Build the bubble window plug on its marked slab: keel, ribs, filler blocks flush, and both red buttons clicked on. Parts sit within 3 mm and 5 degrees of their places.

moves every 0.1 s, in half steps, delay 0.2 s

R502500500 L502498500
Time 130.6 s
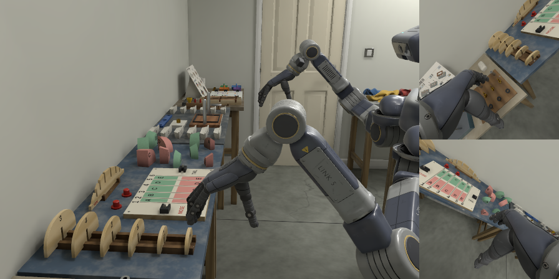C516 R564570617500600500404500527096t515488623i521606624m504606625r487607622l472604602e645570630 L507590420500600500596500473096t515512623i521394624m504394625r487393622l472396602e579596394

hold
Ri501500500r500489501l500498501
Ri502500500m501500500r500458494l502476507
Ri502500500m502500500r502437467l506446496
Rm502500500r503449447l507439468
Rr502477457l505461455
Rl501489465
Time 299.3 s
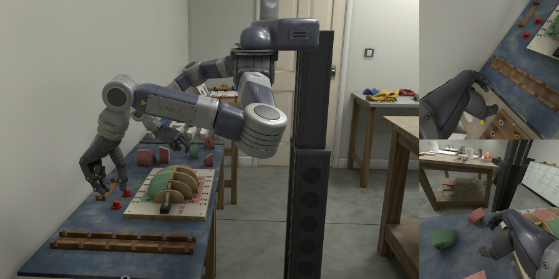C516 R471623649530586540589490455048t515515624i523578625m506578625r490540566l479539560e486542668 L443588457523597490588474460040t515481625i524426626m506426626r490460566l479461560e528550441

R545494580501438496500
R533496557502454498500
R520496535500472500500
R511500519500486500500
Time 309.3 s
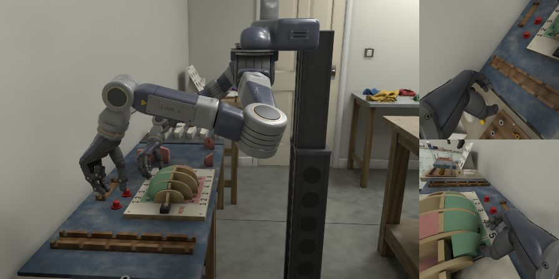C516 R448634595529586458431488428046t515516625i524577625m506578626r490540566l479539559e509564676 L443588457523597490588474460040t515481625i524426626m506426626r490460566l479461560e527550441

hold
hold
R494496501
R488490502
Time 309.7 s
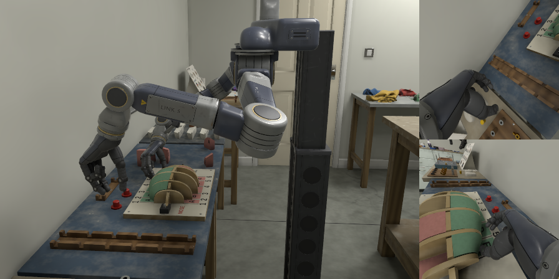C516 R449633595529586458431488428046t515516625i524577625m506578626r490540566l479539559e510564676 L443588457523597490588474460040t515481625i524426626m506426626r490460566l479461560e527550441

R486474502
R488454502
R494434501e491458518
R500422502e493448521
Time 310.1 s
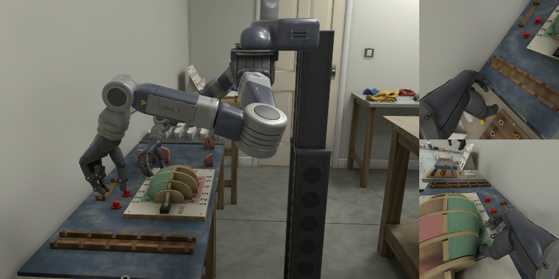C516 R446628596529586458432488428046t515516625i524577625m506578626r490540566l479539559e508561677 L443588457523597489588474460040t515481625i524426626m506426626r490460566l479461560e527550441

R502420502e497452519
R502428502e496456515
R502448502
R502466500
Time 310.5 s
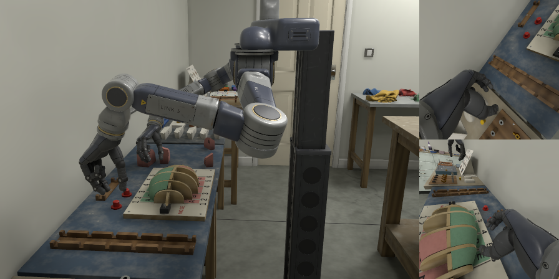C516 R446613596529586458431488428046t515516625i524577625m506578626r490540566l479539559e507550681 L443588457523597489588474460040t515481625i524426626m506426626r490460566l479461560e528550441

R502484500
hold
hold
B500497500
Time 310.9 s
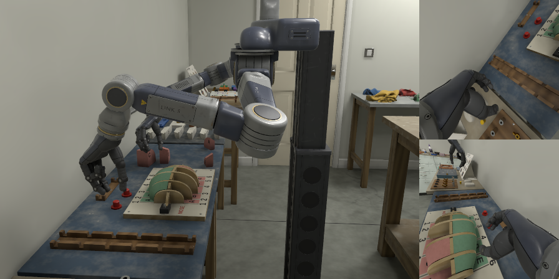C516 R446607596529586458431488428046t515516625i524577625m506578626r490540566l479539559e507548682 L443588457523597490588474460040t515481625i524426626m506426626r490460566l479461560e527550441

B500489500
B500476500
B500464499
B500453499
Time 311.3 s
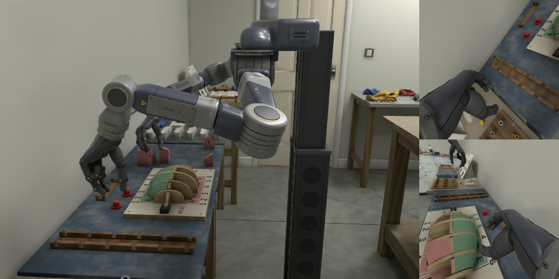C516 R446607597529586458432488428046t515516625i524577625m506578626r490540566l479539559e508548687 L443589459523597490588475460040t515481625i524426626m506426626r490460566l479461560e528550446

B501445499
B501440499
B500439499
R501498496500500500500 B500439499
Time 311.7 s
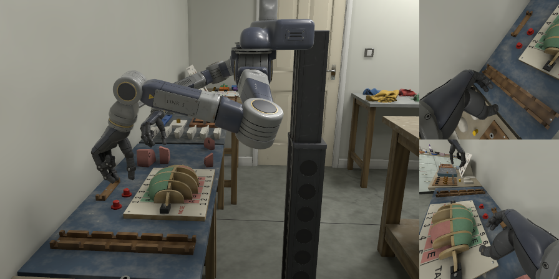C516 R448607621529586458431488428046t515516625i524577625m506578626r490540566l479539559e510548710 L445588482523597489588474459040t515481625i524426626m506426626r490460566l479461560e529550469

B501442499
R504498499 B501448499
B500457499
B500467499
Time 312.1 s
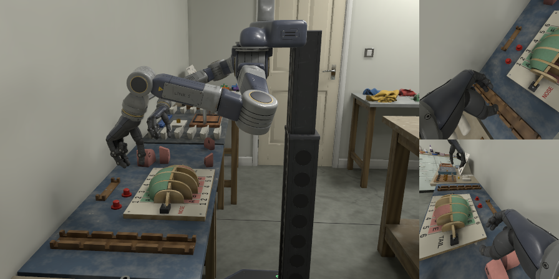C516 R450607647529586457431488429046t515516625i524577625m506578626r490540566l479539559e512548736 L446588509523597489588474459040t515481625i524426626m506426626r490460566l479461560e531550494

B500479500
B500491500
hold
hold
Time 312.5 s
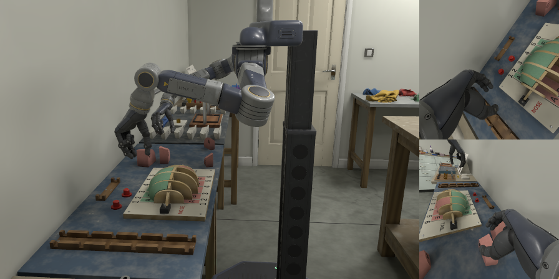C516 R451607661529586457431488429046t515516625i524577625m506578626r490540566l479539559e513548746 L447588522523597489588474459040t515481625i524426626m506426626r490460566l479461560e532550505

hold
hold
hold
hold
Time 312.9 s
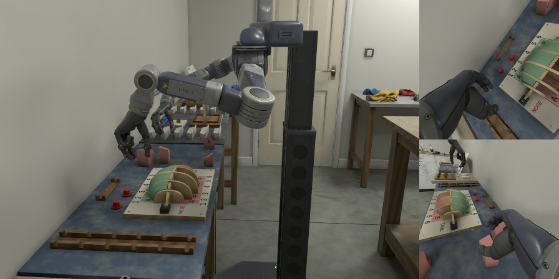C516 R451607659529586458431488429046t515516625i524577625m506578626r490540566l479539559e513548746 L447589520523597490588474459040t515481625i524426626m506426626r490460566l479461560e531550504

hold
hold
R502500498502490502500t500497500i500503500m500503500
R500502500505478505500t500496500i500504500m500504500
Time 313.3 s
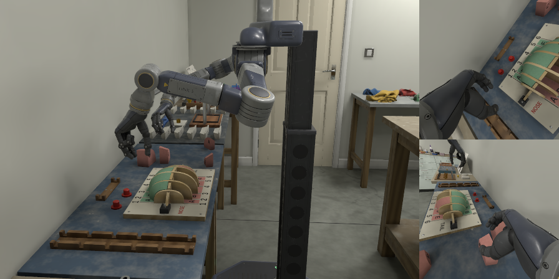C516 R451607660529586457431488429046t515516625i524577625m506578626r490540566l479539559e513548746 L447588521523597489588474459040t515481625i524426626m506426626r490460566l479461560e531550504

R498504498510460511500i500504500
R498506498513444516500e440494465
R499506496513434520500
R499508496512430522500t500499500
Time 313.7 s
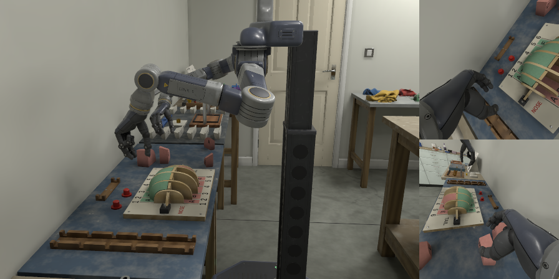C516 R451608660532590469449489415053t515513625i524581625m506581626r490540566l479539559e505548741 L447588521523597489588474459040t515481625i524426626m506426626r490460566l479461560e531550504

R502508498508428523500e442490454
R502508500504428524500e446490454
R502508500500428524500e457494456
R502508500498428525500e463494459
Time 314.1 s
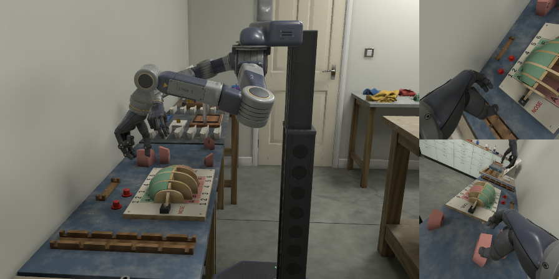C516 R450611660525597494509492401055t515512625i524582625m506582626r490540566l479539559e493546732 L447588521523597489588474459040t515481625i524426626m506426626r490460566l479461560e531550504

R503508504494430525500e468496463
R503510504492430524500e474500466
R503510504487428522500e477500467
R501510504485428521500e479500469
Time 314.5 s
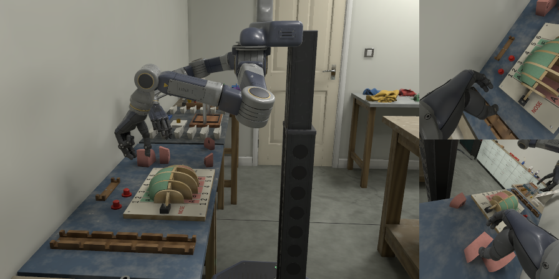C516 R450612660510600499554494416055t515512625i524582625m506582626r490540566l479539559e486545724 L447588521523597489588474459040t515481625i524426626m506426626r490460566l479461560e532550504

R499510506483430519500e481500471
R499510508480430515500e483502470
R501510508480432511500e483502470
R499508506481436509500e483504468
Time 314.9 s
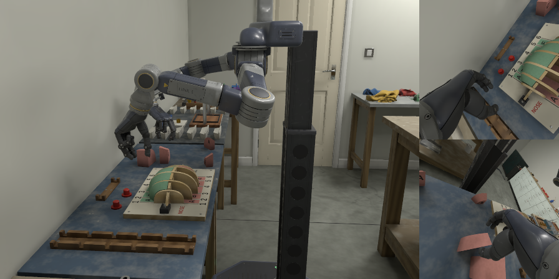C516 R449615661498599489590497457055t515512625i524582625m506582626r490540566l479539559e482546718 L447588521523597489588474459040t515481625i524426626m506426626r490460566l479461560e532550504

R499506504485454506500e488502478
R500504502490472504500
R503502504496486501500
R502500502498494500500
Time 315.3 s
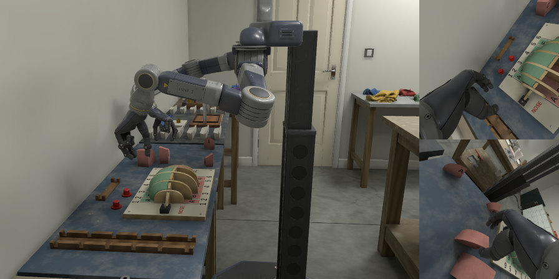C516 R448617661499597476600500496055t515512625i524582625m506582626r490540566l479539559e480546714 L447588521523597489588474459040t515481625i524426626m506426626r490460566l479461560e532550504

R502500502
hold
hold
R502506502
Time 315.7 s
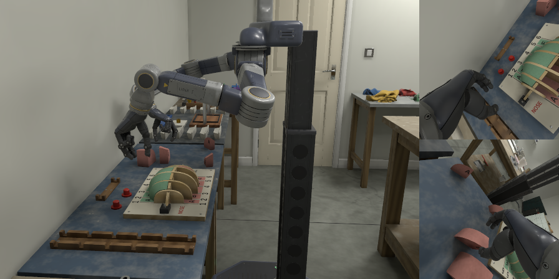C516 R448617661500597474600500501055t515512625i524582625m506582626r490540566l479539559e480546713 L447588521523597489588474459040t515481625i524426626m506426626r490460566l479461560e532550504

R504516501
R505532503
R503544504
R503550504
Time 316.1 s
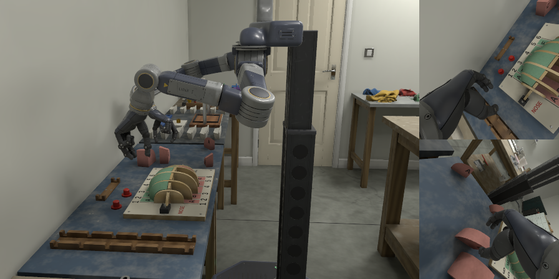C516 R448621661500597474600500501055t515512625i524582625m506582626r490540566l479539559e480548712 L447588521523597489588474459040t515481625i524426626m506426626r490460566l479461560e532550504

R504548501e499518482
R505536503
R502520502
R502508502
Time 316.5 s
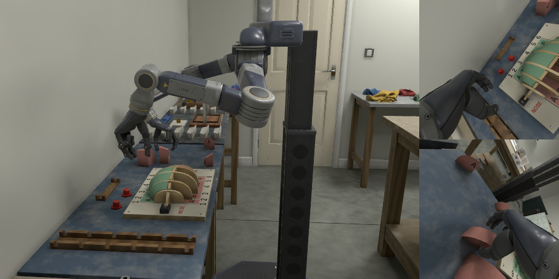C516 R449630661500597474600500501055t515512625i524582625m506582626r490540566l479539559e480552709 L447588521523597489588474459040t515481625i524426626m506426626r490460566l479461560e532550504

hold
hold
hold
hold
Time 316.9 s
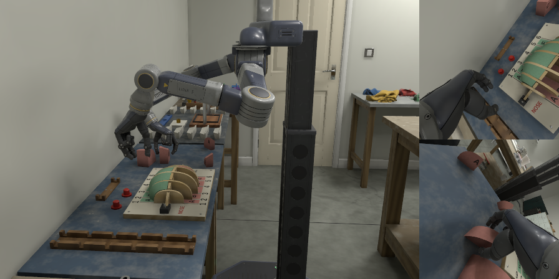C516 R449632661500597474600500501055t515512625i524582625m506582626r490540566l479539559e480553709 L447588521523597489588474459040t515481625i524426626m506426626r490460566l479461560e532550504

Rt500505500i500495500m500495500
hold
Rt500505500i500495500m500495500
R502500502t500504500i500495500m500495500
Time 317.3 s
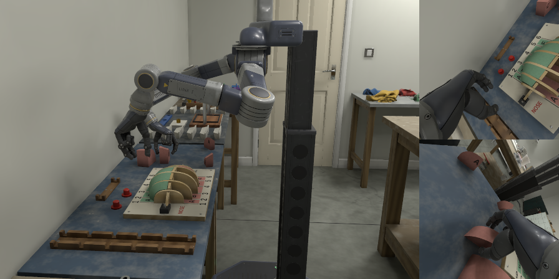C516 R449632662500597474600500501050t515514625i524579625m506579626r490540566l479539559e480553709 L447588521523597489588474459040t515481625i524426626m506426626r490460566l479461560e532550504

Rt500504500m500495500
Rt500504500i500496500m500495500
Rt500505500i500496500m500494500
Rt500505500i500496501m500494500
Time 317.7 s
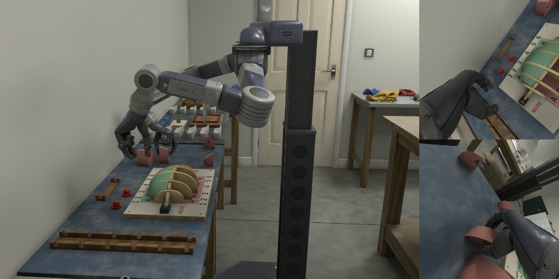C516 R448632662500597474600500501039t515519625i524573625m506573626r490540566l479539559e480553709 L447588521523597489588474459040t515481625i524426626m506426626r490460566l479461560e532550504

Rt500500499i500496500m500500499
Rt500505499i500499500m500498499
Rt500510498i500498499m500496498r500500498l500501498
Rt501515498i499497499m500494499r500500497l501500497
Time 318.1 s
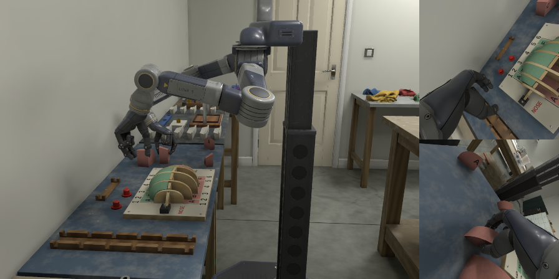C516 R448632662500597474600500501036t515519624i524570626m506571625r490540566l479539559e480553709 L447588521523597489588474459040t515481625i524426626m506426626r490460566l479461560e532550504

R502492502t501513498i499496499m500494498l501501497
R504482501i499495499m499493498r500500497l501501497
R502462502i500494499r500500497
R502440502r500500497l500500498
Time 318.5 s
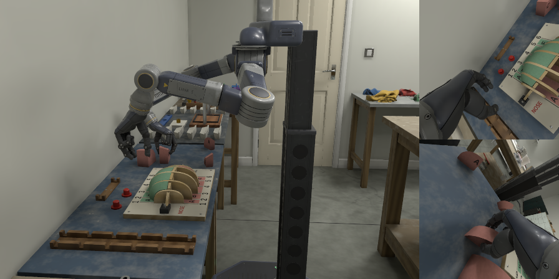C516 R449630662500597475600500501034t516522624i523571625m506571626r490540563l479540556e480553709 L447588521523597489588474459040t515481625i524426626m506426626r490460566l479461560e532550504

R502424502r500500497l500500498e497462521
R502416502e497458519
R502416502r500501497l500501498e496458515
R502420502e498460512
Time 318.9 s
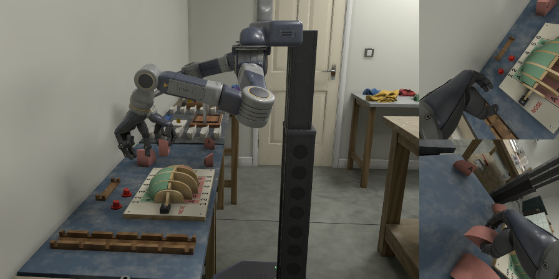C516 R449618662500597475600500501034t516522625i524571625m506571626r490540560l479540553e480545714 L447588521523597489588474459040t515481625i524426626m506426626r490460566l479461560e532550504

R502434502
R502454502t500512498r499501499l500501499
R504474501
hold
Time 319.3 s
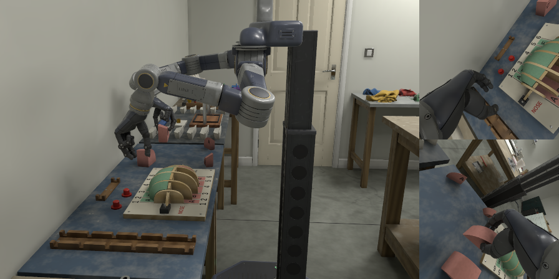C516 R448601662500597474600500501034t515521625i524571625m506571626r490541557l478541552e480538717 L447588521523597489588474459040t515481625i524426626m506426626r490460566l479461560e532550504

Rr500501499
hold
hold
R502494502 L502494502
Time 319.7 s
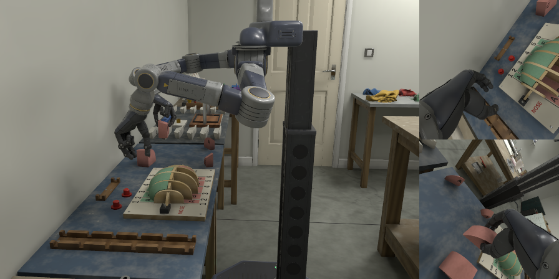C516 R449600662500597474600500501034t515521625i524571625m506570626r490542556l478542551e480538717 L447588521523597489588474459040t515481625i524426626m506426626r490460566l479461560e532550504

R502480502e497480496 L502480502e496482501
R502464502e497462496 L503464504e496464501
R502454502e498454498 L503452504e496454501
R505452503e500456498 L504450501e496454499
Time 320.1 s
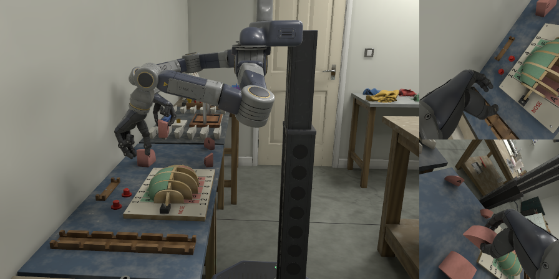C516 R448597661500597474600500501034t515521625i524571625m506570626r490542556l478542551e480534717 L447585521523597489588474459040t515481625i524426626m506426626r490460566l479461560e531546504

R503452504e500458498 L502452502e496456499
R502462502e499462496 L502462502e496462501
R502480502e497474496 L502478502e498474502
hold
